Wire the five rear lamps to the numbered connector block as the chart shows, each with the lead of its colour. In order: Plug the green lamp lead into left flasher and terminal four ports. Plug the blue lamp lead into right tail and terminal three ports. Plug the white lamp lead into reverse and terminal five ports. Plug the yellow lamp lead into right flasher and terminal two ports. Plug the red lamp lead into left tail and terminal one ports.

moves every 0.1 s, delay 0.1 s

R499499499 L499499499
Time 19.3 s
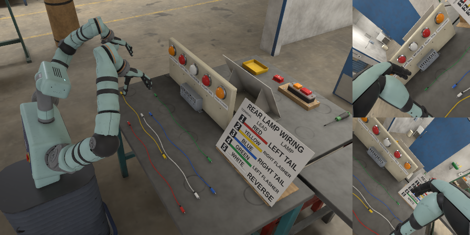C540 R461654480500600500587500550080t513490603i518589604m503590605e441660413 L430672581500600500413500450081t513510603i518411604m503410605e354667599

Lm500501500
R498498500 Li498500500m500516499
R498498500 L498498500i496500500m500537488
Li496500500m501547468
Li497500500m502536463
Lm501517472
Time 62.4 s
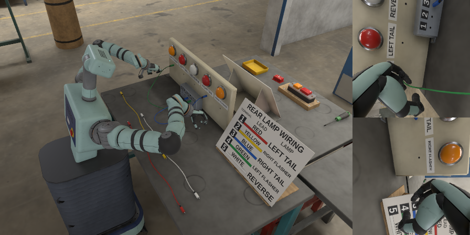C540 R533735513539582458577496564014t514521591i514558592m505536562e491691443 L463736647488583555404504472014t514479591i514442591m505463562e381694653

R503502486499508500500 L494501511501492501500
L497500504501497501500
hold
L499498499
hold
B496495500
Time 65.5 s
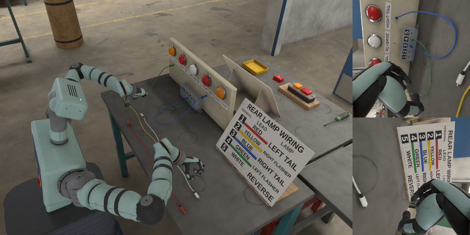C540 R521736439535582454583497556014t514521591i514558592m505536562e478691372 L446737581480582554408503462014t514479591i514442591m505463562e367694582

R499544497500506500500 L503543497
R500552498501507500500 L504551498
R500549498501506500500 L503548498500501500500
R499529498500504500500 L501528498
R498508499 L499508499
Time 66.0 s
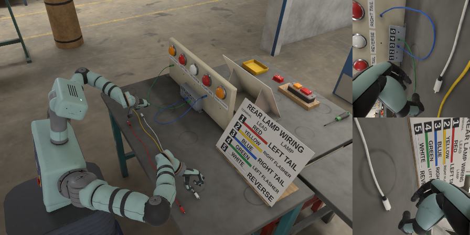C540 R521758438530582451588497548014t514521591i514558592m505536562e483700376 L448758580480582554408503462014t514479591i514442591m505463562e372703584

hold
L498498499
R499499500 L499499499
R501505500 L500504499500498500500
R502510499500501500500 L500510498500495500500
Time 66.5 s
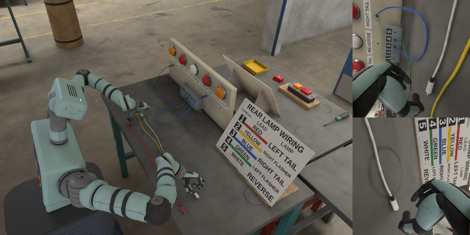C540 R521760438529582450588497547014t514521591i514558592m505536562e483701377 L448760580480582554407503462014t514479591i514442591m505463562e372705584

R502515498 L499515498500494500500
R502518499500501500500t500503500i500497500 L498518498500494500500t500497500i500503500
R501516499500501500500t501505500i501495500 L498516498t501495500i501505500
R500511500i501495500 L499511499
Ri501495500 L499504499500500499500t500497500i500505500
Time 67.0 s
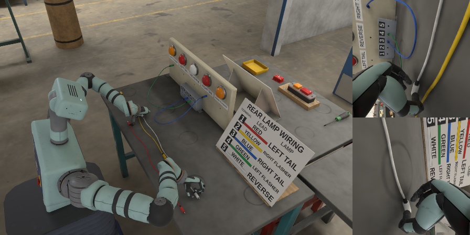C540 R523769437528582450589497545011t514523591i514556592m505536562e485705379 L448769579475582552411503454011t514477591i514444591m505463562e377709583

Ri501495500 Li500505500
Rt501501500i501495500 Lt501499500
Rt501502500i501495500 Lt501498500i501505500
Rt501503500i500495500 Lt501497500i500505500
Rt501503500i500495500 L499501500
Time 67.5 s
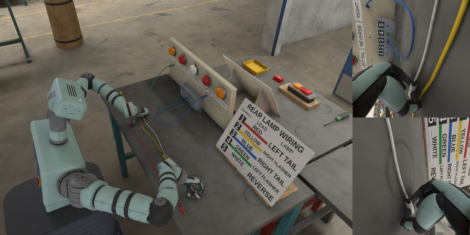C540 R522770438528582450589497545004t514526590i515550591m505536562e485706379 L448770579476582552411504454005t514474590i515450591m505463562e377710583

Rt501500500i500499500 Lt501499499i500502499
Rt501503498i501496498m500500498 Lt501495498i501505498m500500499
Rt501507496i501493496m500500497 Lt502492496i502508496m500500497
Rt502508496 Lt502491496i502509496
Rt502508497i502492497m500500497 Lm500500497
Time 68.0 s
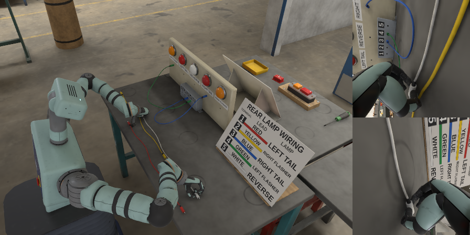C540 R523770438528582450589497545002t514528589i515548591m505536561e485706379 L448770579476582552411504454002t514472590i516452591m505463561e377710583

R498498500m500500497 L499499498m500500497
R496485504e500491503 L501485495e505491498
R495468510t501509497i501491496m500500497e500482506 L505469490m500500497
R491454521t500506498i499494497 L512455481t501494498i500506497
R487450530500499500500t501503499i499496498m500500497 L516450474500501500500t501496499i499504498m500500498
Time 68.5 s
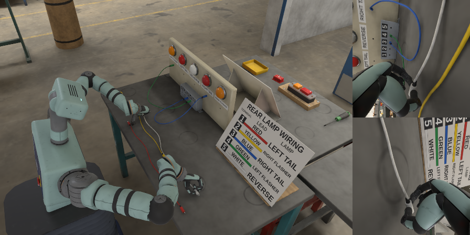C540 R522764440528582450589497545001t515528590i518548592m505536557e485702380 L449764577476582552411503454002t514472590i517452592m505463556e378706583

R489464525501489500500t501504498i499495497 L514463477500510501500m500500498
R493480517502479499500t501504498i500496498m500501498 L510479484500521501500t501495498i500505497
R493488512502474499500t501505498i501495498 L507487488501526501500t501493497i501506497m500499498
R493489512502472499500t501506497i501494497m500501499 L505489488501527500500i501507496
R492487516502472499500t500507497 L507488486500527500500t501491496i502508496
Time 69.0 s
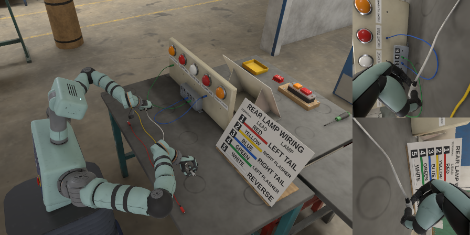C540 R517747452541582461574495567002t515527590i515548592m505537553e484697380 L457747567489581557402502478002t514473590i515452592m505463553e379700581

R492486520502472500500t500508497i501493496 L511487484499528500500i502509495
R492485523503471500500t501509496i502492495 L513485482500528500500
R491484524503471500500 L514484481500528500500
R491484524503472499500 L514484480500528500500
R492484524503472499500 L514483481500528500500
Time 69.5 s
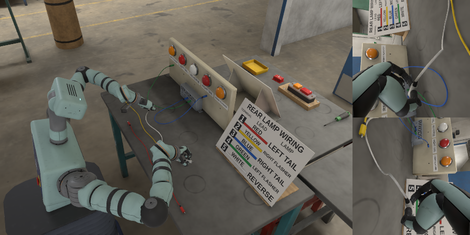C540 R513740465555583490529492595002t514528590i516547592m505538553e480696373 L464740558518581555405501530002t514472590i517453592m505462553e373699583

R492484524503471500500 L514483481500528501500
R492483524503471500500 L515483481499528501500
R493483524503472500500 L515484481499527500500
R493484524503473499500 L514484482500526499500
R494486520503478499500 L512486485500522500500
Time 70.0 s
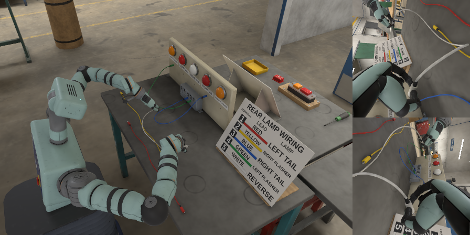C540 R509731479552582523477488597002t514528590i517547592m505538553e481695375 L473731547542582539433500574002t514472590i517453592m505462553e376698582

R495489515502484500500 L508490489499516500500
R497494507501491500500e504503508 L503494494500508500500
L500497498500503499500
Rt501507497i500493496 Lt501494497i500506497
Rt501504498i499495497 Lt501496498i499503498
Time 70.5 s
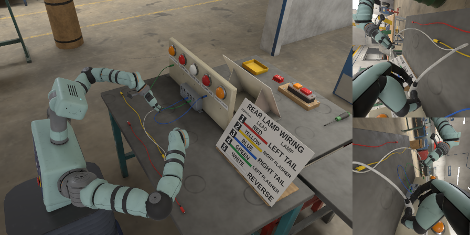C540 R507727486545581537453486587002t514528590i517547592m505538553e483697380 L478727541551582527453500588002t514472590i517453592m505462553e381700581

Rt501503499i499496498
hold
L499500500i501504498m500500501
R499500499
hold
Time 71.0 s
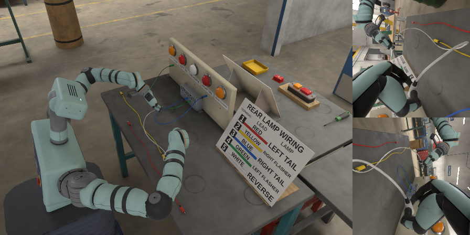C540 R507727486545581537453486587002t515527590i515547592m505538553e483697380 L478727542551582527453501588003t514472590i515452592m505462553e380700581

hold
hold
B501502500
R499498500 B506509500
L499499501500500501500 B512518500
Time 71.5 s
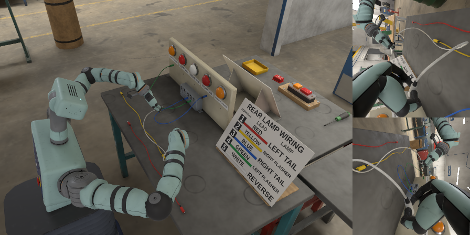C540 R507728486545581537453486587003t515527590i515547592m505538553e483697380 L478727542551582527453500588003t514472590i516452592m505462553e380700581

B518527499
B523536499
B528543500
B532548500
B534552499
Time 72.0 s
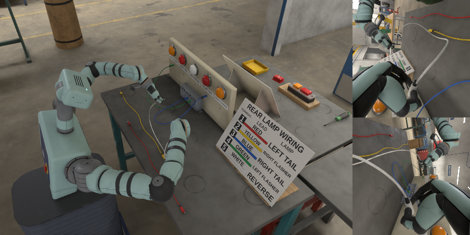C540 R509728506545581537453486587003t515527590i515547592m505538553e485697400 L480728561550582527453500588003t514472590i516452592m505462553e383700601

B535553499
B535553500
B534553500
B532549499
B529544499
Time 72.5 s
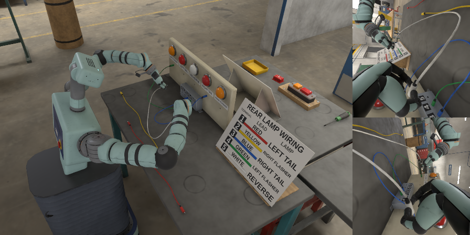C540 R513728540545581537454486587003t515527590i515547592m505538553e488697433 L483728596550582527454500589003t514472590i516452592m505462553e386700635

B524537500
B519529500
B513520500
B507511500
hold
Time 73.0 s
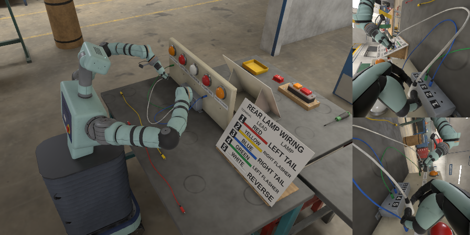C540 R514728563545581537454486588003t515527590i515547592m505538553e490697455 L485728618551582526454500589003t514472590i516452592m505462553e388700657

hold
hold
hold
hold
Lt500496499
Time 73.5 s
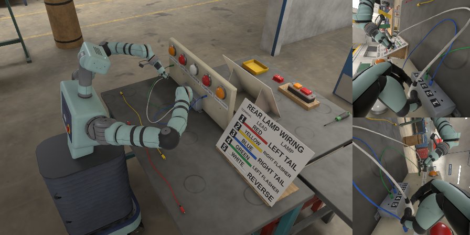C540 R515727563545581537454486587003t515527590i515547592m505538553e490697456 L485727618551582527454500589003t514472590i516452592m505462553e388700658

hold
hold
R497508508
R495520518
R494529526
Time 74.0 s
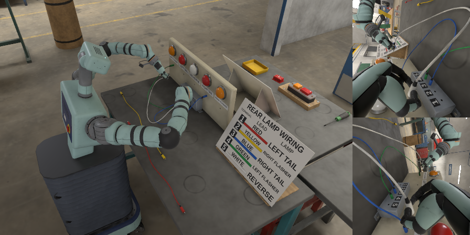C540 R514729564545581537454486587003t515527590i515547592m505538553e491697458 L485727618551582527454500589003t514472590i516452592m505462553e388700658

R493535531t499505498i501495497
R493537533t499506497i501494496
R495537532t500507497i502493496
R502537531t501508497
R510535529t501509496i501492495
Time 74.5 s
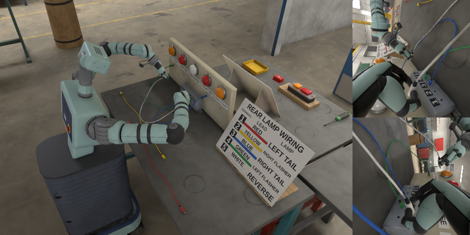C540 R512749581545581537454486587002t514527590i516547591m505538553e496707473 L485727619550582527454500589003t513472590i516452592m505462553e389700658

R514527522
R515516513i501491494e500514519
R509507505e500507510
Re500503504
Rt501506498i501494497
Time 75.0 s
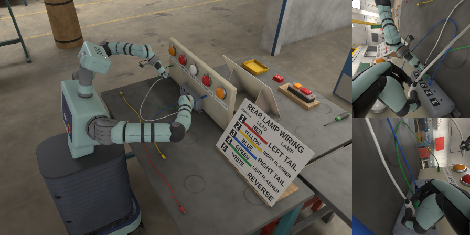C540 R518762592545581537453486587002t513528590i515547591m505538553e497716485 L485728619551582526454500589003t513472590i516452592m505462553e388700658

Rt501503499i501496498
hold
hold
R499498500
R499497500
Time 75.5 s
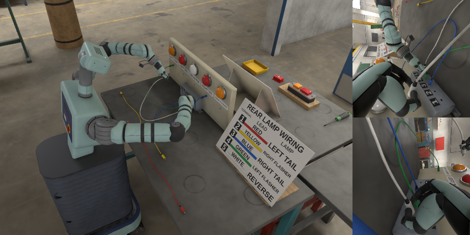C540 R518762592545581537454486587002t514527590i516547592m505538553e497716485 L485727619551582526454500589003t513472590i516452592m505462553e388700658

hold
hold
R499499499500499500500
hold
R501499500
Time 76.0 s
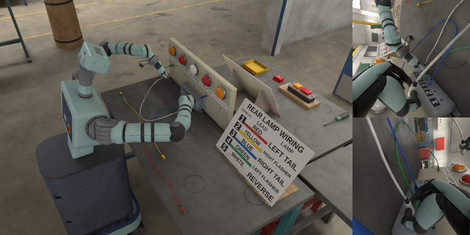C540 R519761592545581537453486587002t514527590i516547592m505538553e497716485 L485727619551582526454500589003t513472590i516452592m505462553e388700658

R504499502
R505499503
R505499503
R504498502
R502496500
